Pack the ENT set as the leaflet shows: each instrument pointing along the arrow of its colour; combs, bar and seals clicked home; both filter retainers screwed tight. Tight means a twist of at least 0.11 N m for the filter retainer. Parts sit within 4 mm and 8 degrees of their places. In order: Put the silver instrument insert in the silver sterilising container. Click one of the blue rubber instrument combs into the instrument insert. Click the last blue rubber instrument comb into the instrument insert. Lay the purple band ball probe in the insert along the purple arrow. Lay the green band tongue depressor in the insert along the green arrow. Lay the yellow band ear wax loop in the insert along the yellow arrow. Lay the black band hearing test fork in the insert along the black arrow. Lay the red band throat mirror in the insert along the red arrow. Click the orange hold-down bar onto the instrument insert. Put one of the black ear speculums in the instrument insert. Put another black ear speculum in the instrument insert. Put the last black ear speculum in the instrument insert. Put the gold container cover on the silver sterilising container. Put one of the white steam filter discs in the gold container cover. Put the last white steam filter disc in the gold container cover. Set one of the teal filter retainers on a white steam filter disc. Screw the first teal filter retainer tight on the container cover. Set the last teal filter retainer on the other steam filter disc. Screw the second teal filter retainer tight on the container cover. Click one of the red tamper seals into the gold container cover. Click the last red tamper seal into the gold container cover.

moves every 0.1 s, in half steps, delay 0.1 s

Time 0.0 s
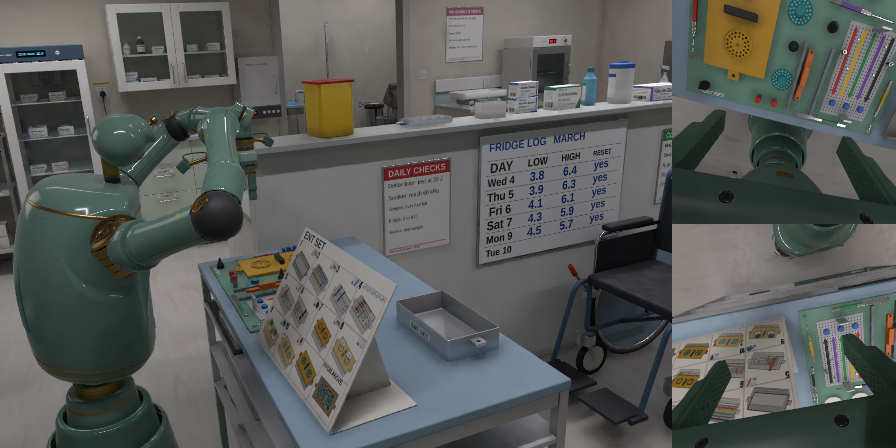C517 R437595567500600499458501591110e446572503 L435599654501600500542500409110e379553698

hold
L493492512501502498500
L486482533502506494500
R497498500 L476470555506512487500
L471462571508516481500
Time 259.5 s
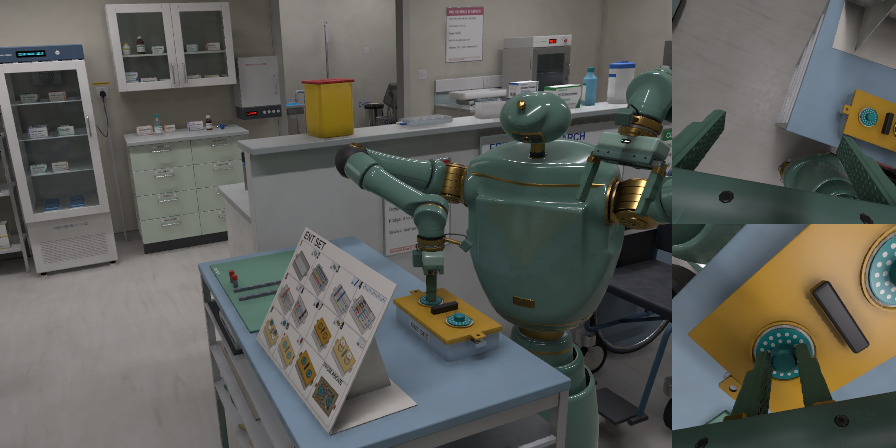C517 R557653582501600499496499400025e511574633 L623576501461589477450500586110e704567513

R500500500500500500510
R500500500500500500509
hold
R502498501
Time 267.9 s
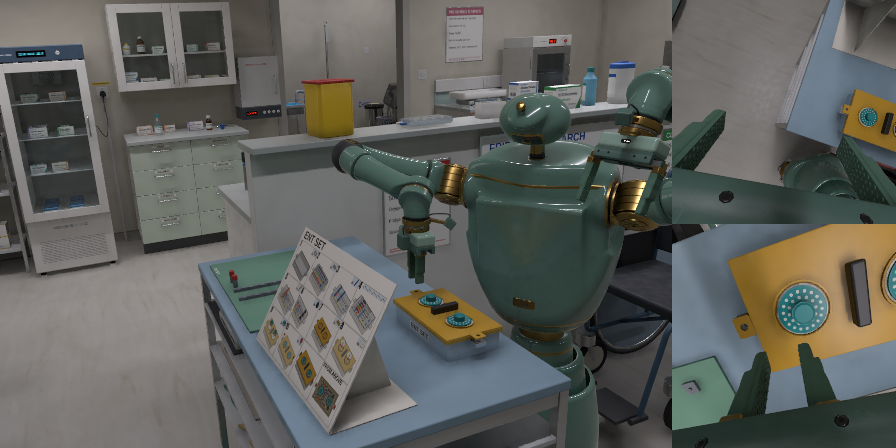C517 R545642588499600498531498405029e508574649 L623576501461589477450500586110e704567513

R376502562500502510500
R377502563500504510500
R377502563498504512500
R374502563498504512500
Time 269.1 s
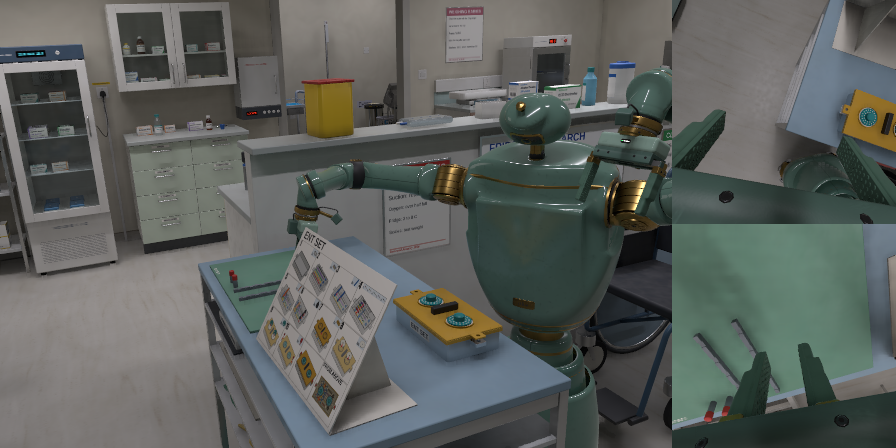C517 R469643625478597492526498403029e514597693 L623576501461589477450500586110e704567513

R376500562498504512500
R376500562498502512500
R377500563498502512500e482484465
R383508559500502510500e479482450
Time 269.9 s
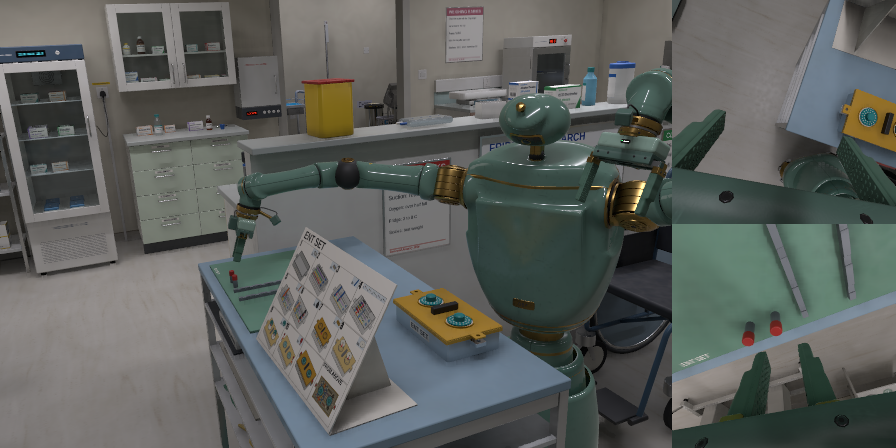C517 R422647648468594491523498403029e508593678 L623576501461589477450500586110e704567513

hold
R497500500500500503500
hold
hold
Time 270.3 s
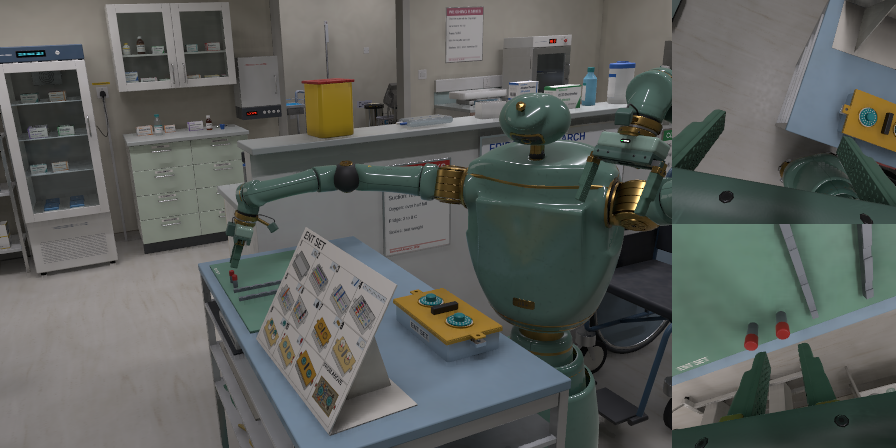C517 R420651649466594491523499403029e507594677 L623576501461589477450500586110e704567513

R503518500
R503534500
R503538500
R502532501
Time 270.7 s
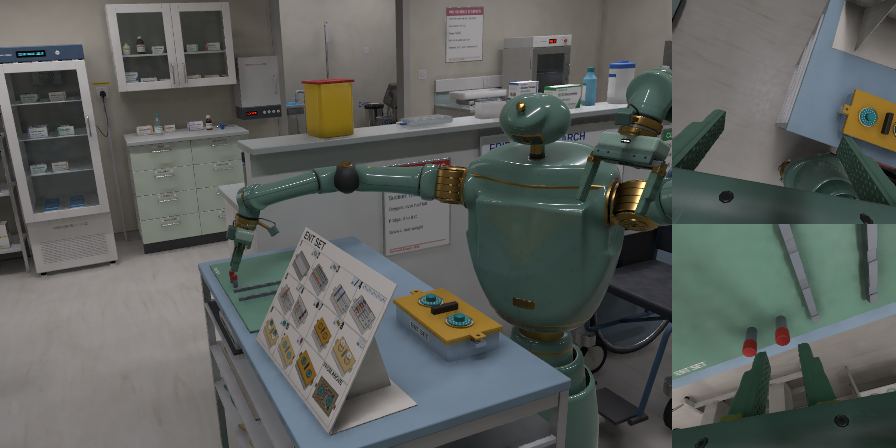C517 R420655649466594491523499403029e507596677 L623576501461589477450500586110e704567513

R502524501
R500516500
hold
hold
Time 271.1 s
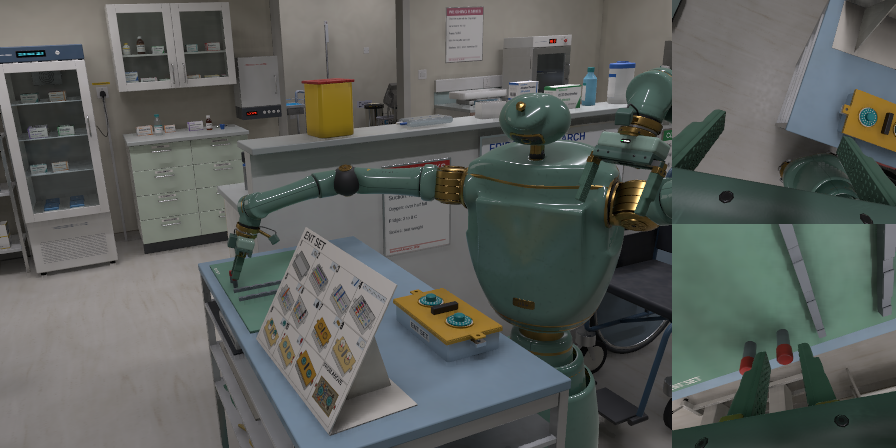C517 R421661649466594491523499403029e507597676 L623576501461589477450500586110e704567513

hold
R502498501500500500471
hold
hold
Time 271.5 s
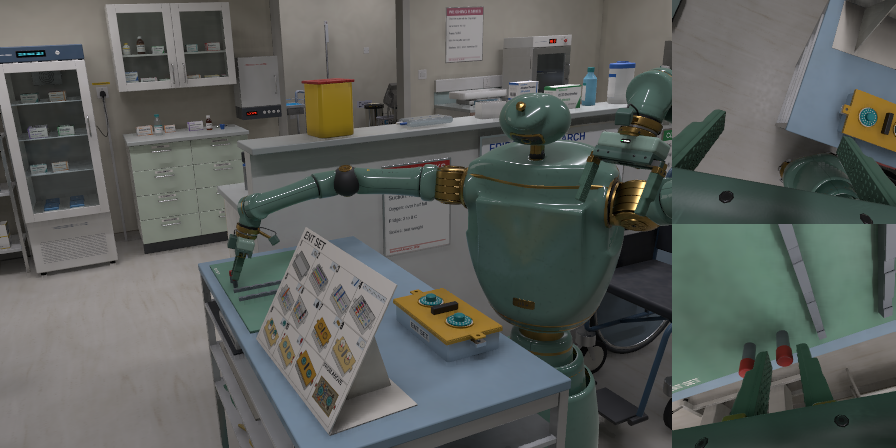C517 R421661649466594491523499403015e507598676 L623576501461589477450500586110e704567513

hold
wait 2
R500484500
R500466500
R502448501
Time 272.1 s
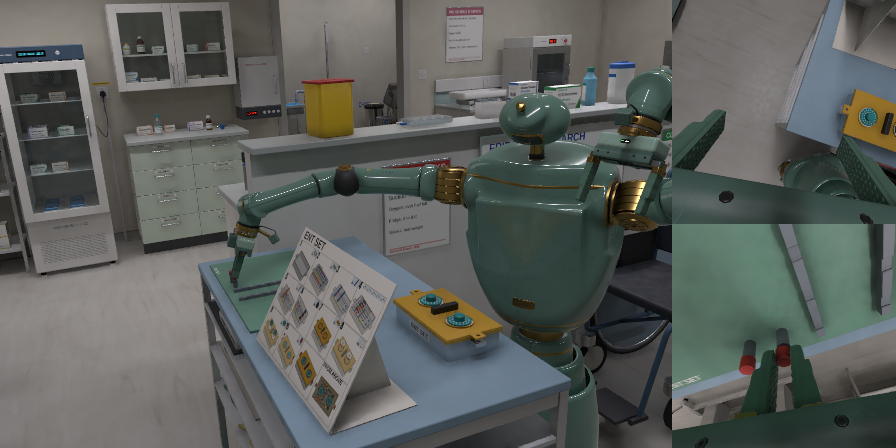C517 R420659649466594491523499403014e507597676 L623576501461589477450500586110e704567513

R507438498500498500500
R527432489500486500500
R554434477500470500500
R579458469501460498500
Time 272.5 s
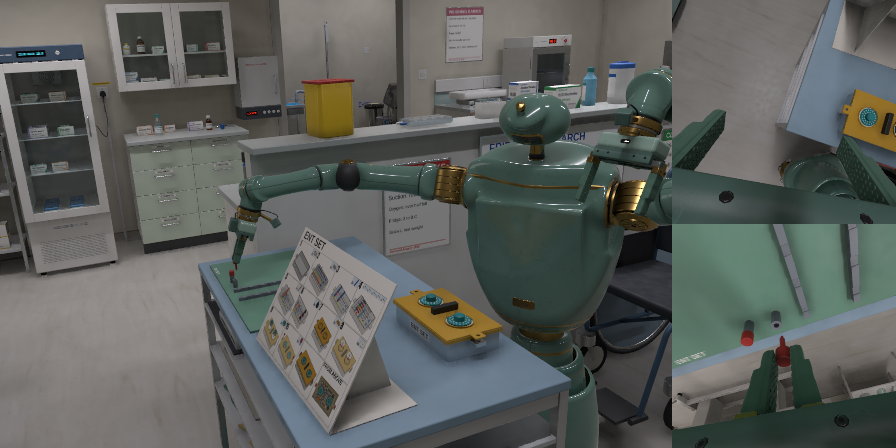C517 R424646647466593489529499404014e509594680 L623576501461589477450500586110e704567513

R594484460500452497500
R599500457500448497500
R599504457500446497500
R597504460500444497500
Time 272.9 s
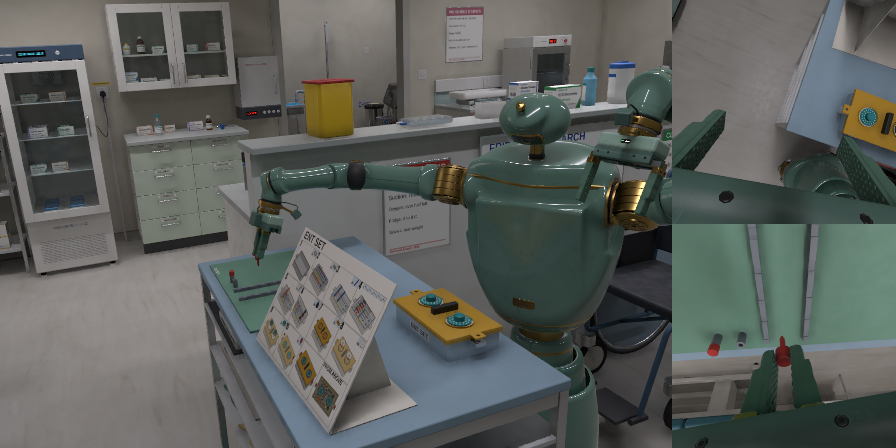C517 R443642639471593479560500420014e515597694 L623576501461589477450500586110e704567513

R597504460500440497500
R595504461500438497500
R594504463500438497500e514514514
R593502465500438497500e511514509
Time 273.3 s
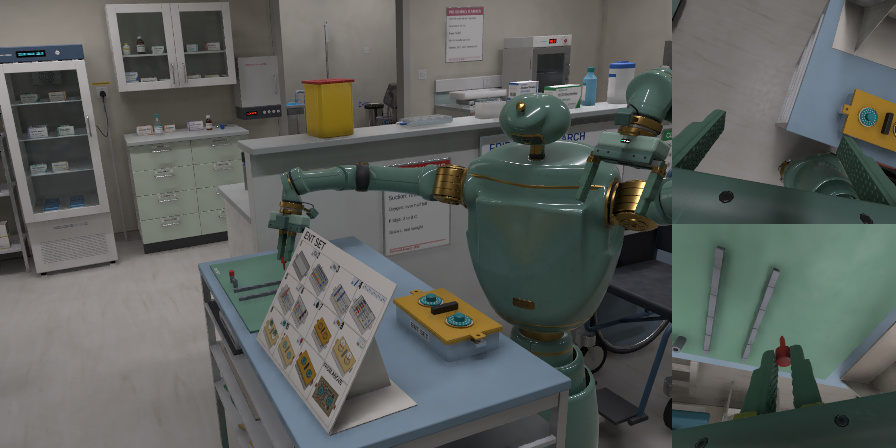C517 R463642631482593469587501451014e520601701 L623576501461589477450500586110e704567513

R591502463500436497500e506512505
R593502465500436497500
R593504465500436497500
R592504466500436497500
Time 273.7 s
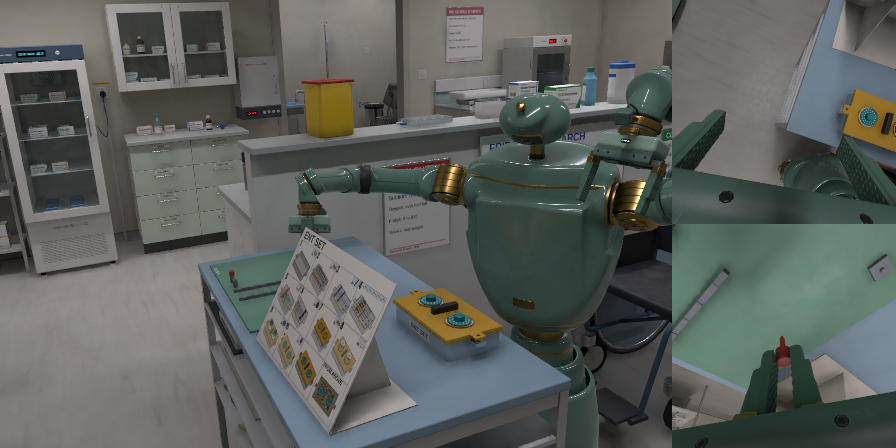C517 R481643623497594465600501494014e521603703 L623576501461589477450500586110e704567513

R592502466500436497500
R593502467500436497500
R593502467501438498500
R593502467501438498500
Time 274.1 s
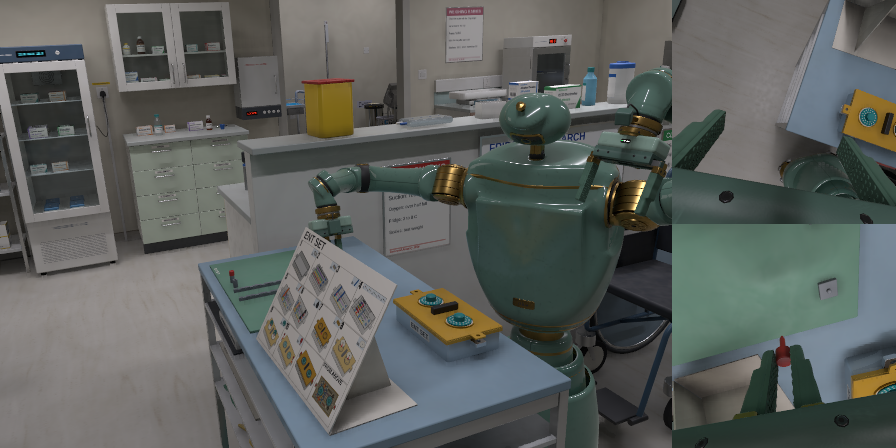C517 R500643616512594468593501538014e520602701 L623576501461589477450500586110e704567513

R593502467500440497500
R596502467500440497500
R598502468498442499500
R599500467498446499500e472472449
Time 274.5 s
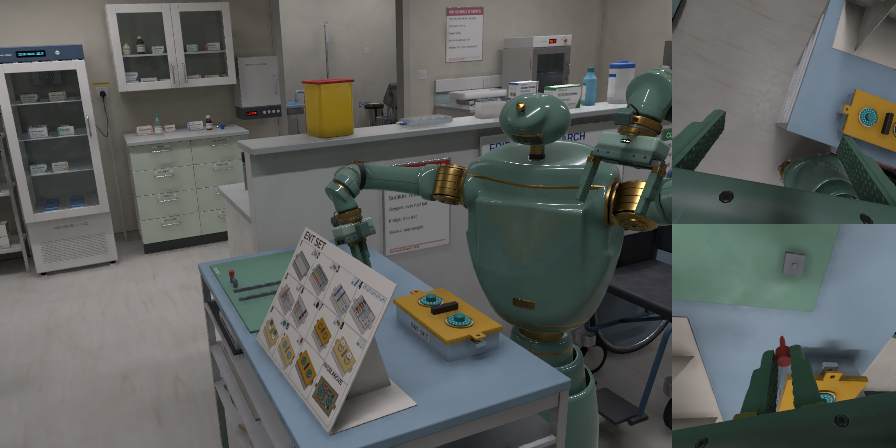C517 R520644609524594477568500573014e516598695 L623576501461589477450500586110e704567513

R600500465498448499500e471466438
R599500464498454499500e471462428
R594504466500460497500e476464424
R577504472500470497500
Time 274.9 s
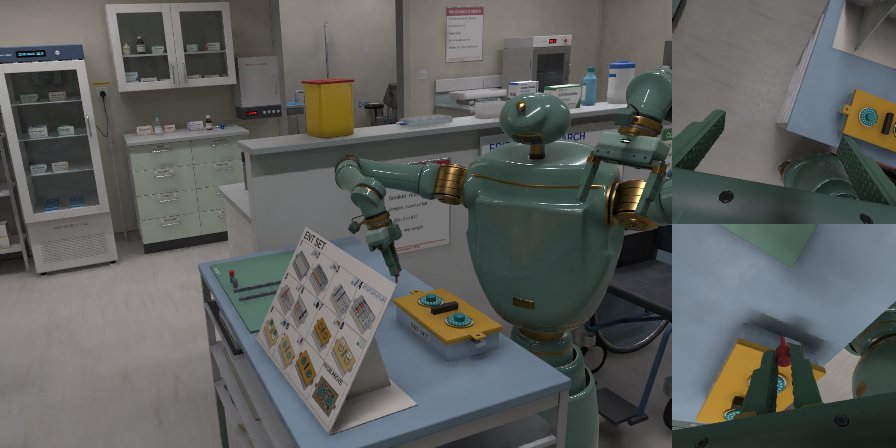C517 R540644602531594486538501592014e510591683 L623576501461589477450500586110e704567513

R556504481498478499500
R530504491
R513502497
hold
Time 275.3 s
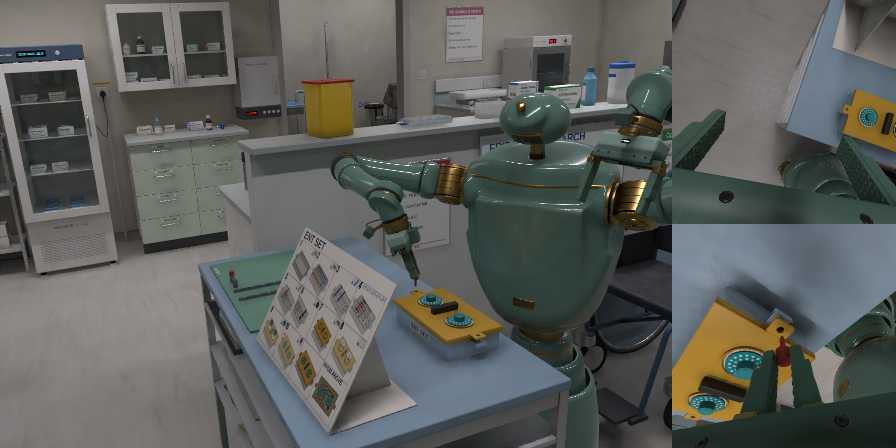C517 R550645599533594490526501597014e507587672 L623576501461589477450500586110e704567513

hold
R501512498
R500526497
R498528499
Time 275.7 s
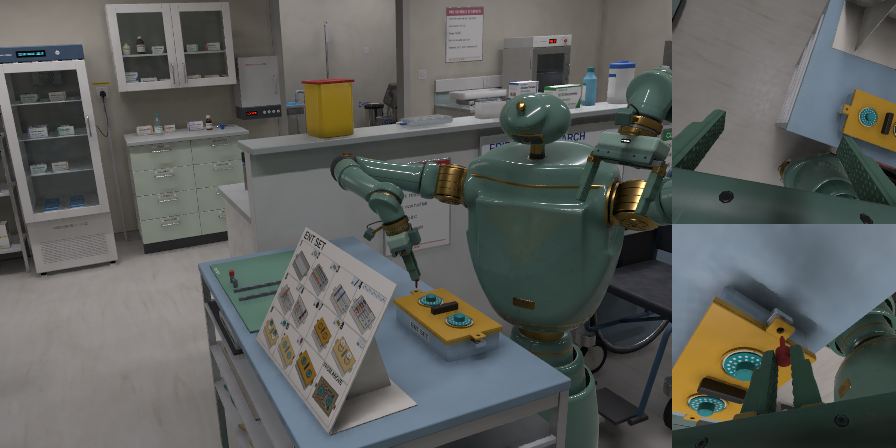C517 R550647598533594490526501597014e507587672 L623576501461589477450500586110e704567513

R500522500500500500500
R502516501
R502514501
hold
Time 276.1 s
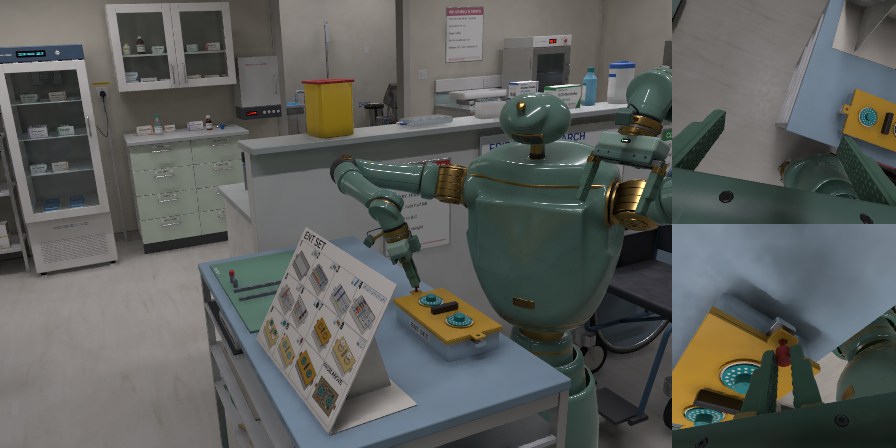C517 R550651598533594490526501597014e506589671 L624576501461589477450500586110e704567513

hold
hold
R502496501
R502488501
R502478501
